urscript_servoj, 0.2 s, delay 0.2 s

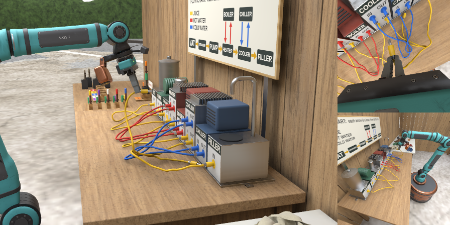R joints -4 -18 105 -9 77 -152, 526 -3 265, 29 -14 -95, -40 -92 1, 8. Base. Camera 180 -1419 536, 31 92 -24, 95 -32 -1
servoj([-0.0704, -0.3209, 1.8302, -0.1637, 1.3456, -2.6517])
rq_move(237)
set_base([0.000, 0.000, 0.0000])

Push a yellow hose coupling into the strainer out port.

servoj([-0.3829, -0.3365, 1.9448, -0.2203, 1.2864, -2.4139])
rq_move(254)
